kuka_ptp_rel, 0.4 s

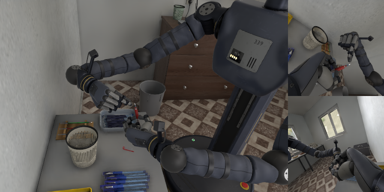R joints 47 24 -27 53 -60 103 152, 515 -138 841, -73 56 -39, 46 82 34, 6, tips 15 31 124, 16 62 126, 6 44 74, -10 40 66, -22 39 59. L joints 34 12 -43 77 101 -56 30, 489 -112 784, -59 -81 -5, -77 54 33, 0, tips 18 -35 106, 19 -55 108, 6 -44 64, -10 -42 58, -21 -41 52. Torso joints 562. Camera 827 316 1263, -52 -63 -58, -81 58 10

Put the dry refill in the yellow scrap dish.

R: PTP_REL {A1 -3.73, A2 0.37, A3 0.30, A4 4.92, A5 0.48, A6 -2.80, A7 0.86}
R: GRIP(6.3)
L: GRIP(0.4)
